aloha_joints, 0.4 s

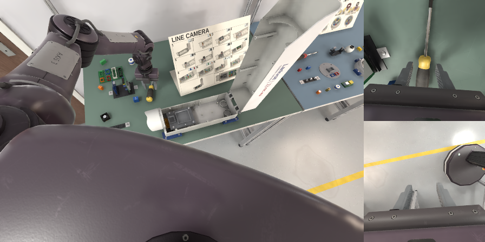R joints 47 133 -97 121 -42 5 48, 107 -541 1047, 0 0 -100, -50 86 0, 50. L joints 75 33 -124 48 -52 18 -48, 545 363 882, -5 -2 -100, 31 -95 0, 47. Torso joints 913. Base. Head 20 66. Camera 111 19 1600, 38 14 -91, 34 -94 0
[1.315, 0.570, -2.160, 0.830, -0.903, 0.321, -0.835, 0.43, 0.818, 2.324, -1.701, 2.118, -0.724, 0.095, 0.842, 0.46, 0.913, 0.000, 0.000, 0.000, 0.349, 1.151]

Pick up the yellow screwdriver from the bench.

[1.270, 0.535, -2.163, 0.768, -0.871, 0.330, -0.837, 0.16, 0.818, 2.324, -1.701, 2.118, -0.724, 0.095, 0.842, 0.46, 0.913, 0.000, 0.000, 0.000, 0.348, 1.151]
